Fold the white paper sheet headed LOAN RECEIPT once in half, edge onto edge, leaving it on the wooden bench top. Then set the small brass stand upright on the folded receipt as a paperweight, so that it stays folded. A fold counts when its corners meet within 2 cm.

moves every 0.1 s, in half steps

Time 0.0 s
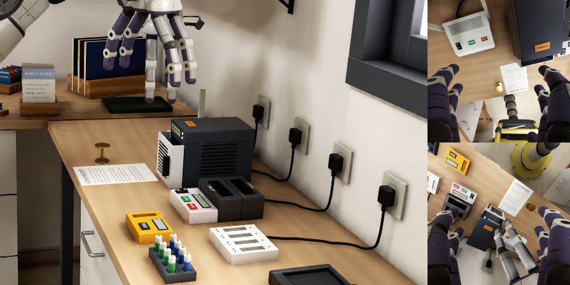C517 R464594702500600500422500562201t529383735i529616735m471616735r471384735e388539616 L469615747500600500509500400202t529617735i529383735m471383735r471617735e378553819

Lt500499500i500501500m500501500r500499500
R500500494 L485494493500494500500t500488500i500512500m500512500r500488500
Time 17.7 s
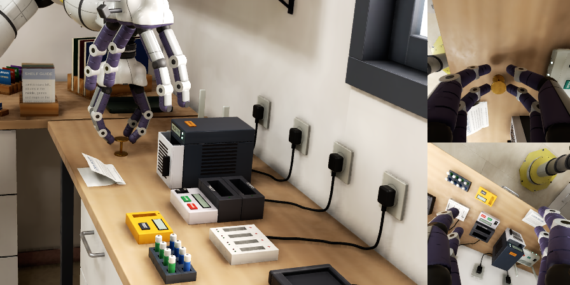C517 R462594643500600500422500562201t529383735i529616735m471616735r471384735e380538563 L439659767500600501594500534038t529531735i529468734m471466734r471534734e359561853

Lt500498499i500502499r500497499
Lt500492497i500512496m500513496r500487496
Lt500486494i500521492m500522492r500477492
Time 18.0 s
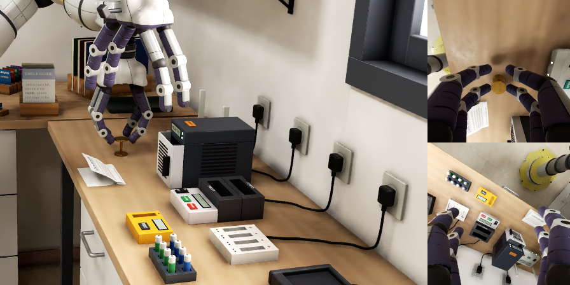C517 R462594643500600500422500562201t529383735i529616735m471616735r471384735e380538563 L439659767500600501594500534032t529528733i529471733m471467734r471533734e359561853

Lt500485495i500523492m500526491r500474491
Li500514495m500524492r500476492
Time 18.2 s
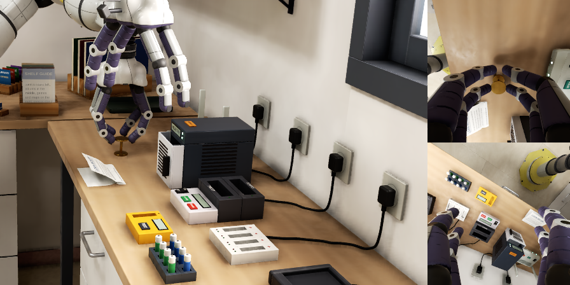C517 R462594643500600500422500562201t529383735i529616735m471616735r471384735e380538563 L439659767500600501594500534006t529517729i529486728m471468734r471532734e359561853

L500500500t500499500i500502500m500521493r500479493
Lt500515506i500480508m500503501r500497501
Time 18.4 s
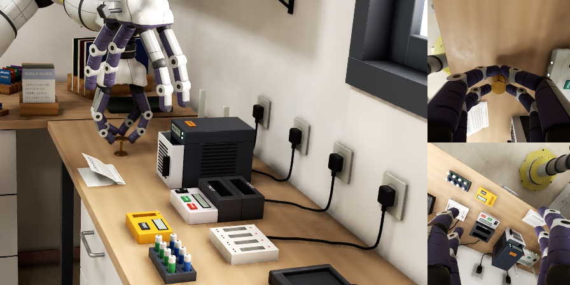C517 R462594643500600500422500562201t529383735i529616735m471616735r471384735e380538563 L439659767500600501594500534000t529515729i529491726m471468734r471532734e359561853

Lm500504501r500496501
hold
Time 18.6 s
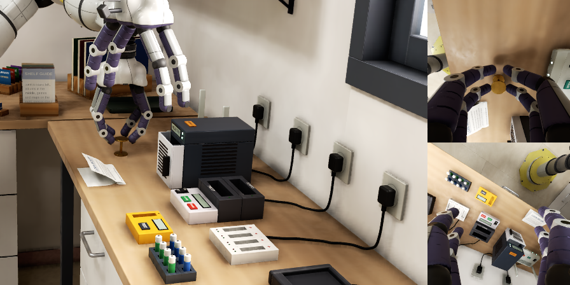C517 R462594643500600500422500562201t529383735i529616735m471616735r471384735e380538563 L439659767500600501594499534024t529526734i529476733m471467735r471533735e359561853

Lm500506500r500494500
Lm500507499r500493499
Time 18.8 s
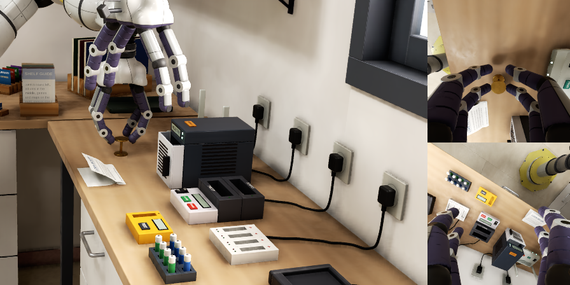C517 R462594643500600500422500562201t529383735i529616735m471616735r471384735e380538563 L439659767500600501594499534032t529529735i529471734m471467736r471533736e359561853

L500498500m500508499r500492499
L499472499m500508498r500492498
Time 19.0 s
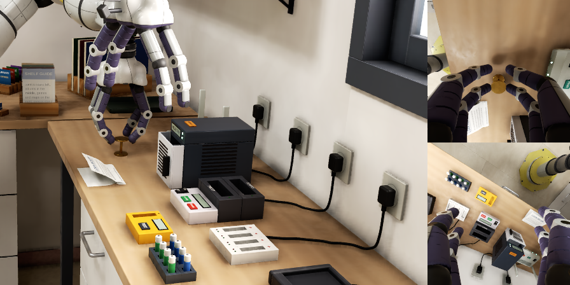C517 R462594643500600500422500562201t529383735i529616735m471616735r471384735e380538563 L439658767500600501594500534033t529529735i529471734m471467736r471533736e359561853

L499442493500498500500m500509498r500491498
L498414475m500510497e488466473
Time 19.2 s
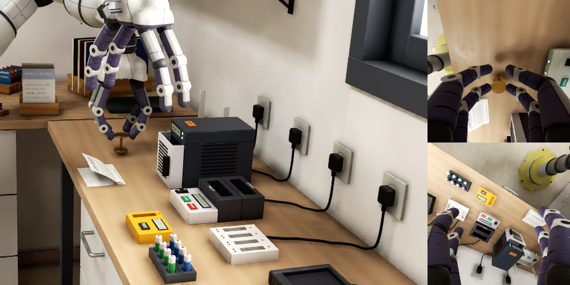C517 R462594643500600500422500562201t529383735i529616735m471616735r471384735e380538563 L439653767500600500594500535033t529529735i529471734m471467736r471533736e358560853

L495414455r500490497e495458457
L493438426m500511496r500489496e511460442
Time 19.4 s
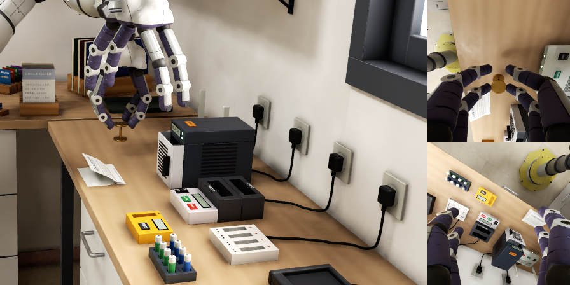C517 R462594643500600500422500562201t529383735i529616735m471616735r471384735e380538563 L438644763501600500594499535033t529529735i529471734m471467736r471533736e357555849

L492470405m500511496e525466434
L489492391m500512496r500488496e534470426
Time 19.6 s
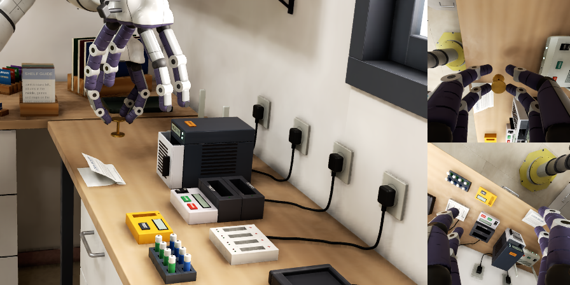C517 R462594643500600500422500562201t529383735i529616735m471616735r471384735e380538563 L437640754500600501594499535033t529529735i529471734m471467736r471533736e360552842

L489498388e534472426
L488502392m500513496r500487496e531476428
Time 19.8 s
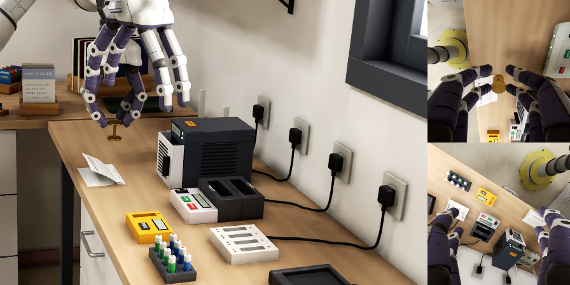C517 R462594643500600500422500562201t529383735i529616735m471616735r471384735e380538563 L436639742500600502594499535033t529529735i529471734m471468736r471533736e363548833

L488506395r500486495e528482431
L485520401m500514495e526488438
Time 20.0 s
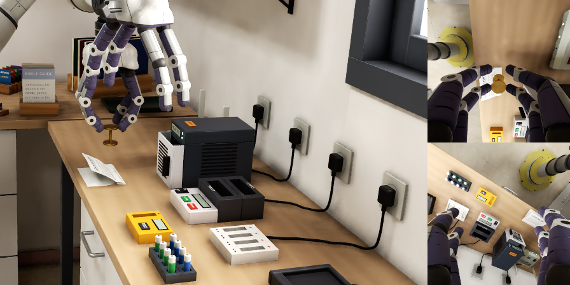C517 R462594643500600500422500562201t529383735i529616735m471616735r471384735e380538563 L435640731500600502594499535033t529529735i529471734m471468736r471532736e366546825

L484538418m500515495r500485495e525496451
L484554449r500485495e520504478
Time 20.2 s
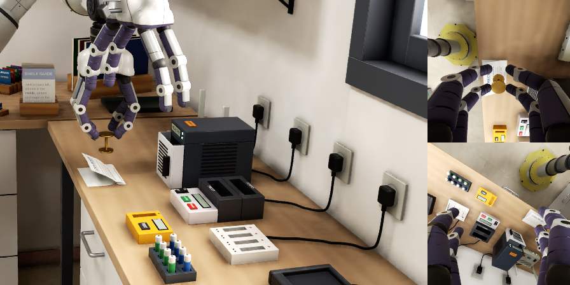C517 R462594643500600500422500562201t529383735i529616735m471616735r471384735e380538563 L433643722500600502594499535033t529529735i529471734m471468735r471532735e369545818

L485564476m500516495r500484495e516512499
L489560494494500500500e513514513
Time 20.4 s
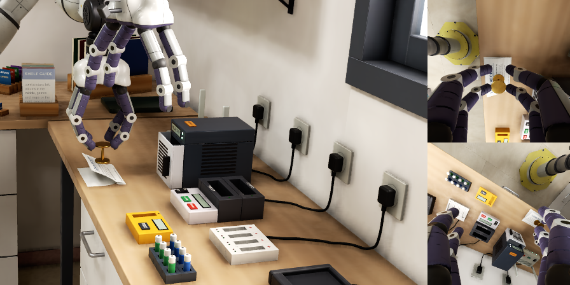C517 R462594643500600500422500562201t529383735i529616735m471616735r471384735e380538563 L431650719500600502594499535033t529529735i529471734m471468735r471532735e371545816

L494550500m500517494r500483494e510514516
L497536500
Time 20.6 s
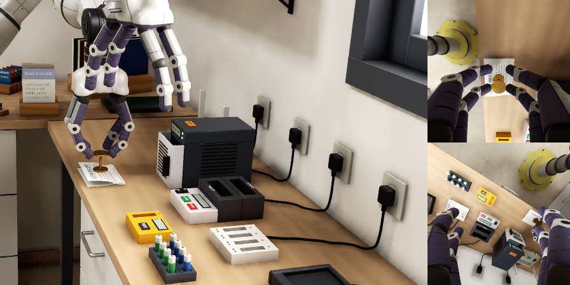C517 R462594643500600500422500562201t529383735i529616735m471616735r471384735e380538563 L431655718500600501594499535033t529529735i529471734m471468735r471532735e372547817

L497524500m500518494r500482494
L500510500
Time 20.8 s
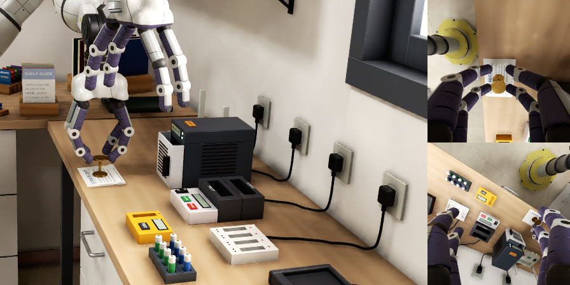C517 R462594643500600500422500562201t529383735i529616735m471616735r471384735e380538563 L430658718500600501594500535033t529529735i529471734m471468735r471532735e373548818

L499504501m500519494r500481494
hold
